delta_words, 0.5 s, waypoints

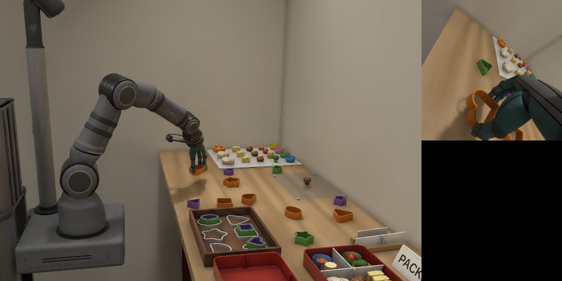R -45 483 1553, 0 100 0, 39 0 92, 49, tips 13 7 105, 18 69 105, 4 69 105. Base. Camera 547, 0 24 97, 100 -1 0

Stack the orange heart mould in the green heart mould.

R right 21 up 46 near 52 cw 20 close 15t500506500i500497500m500498500
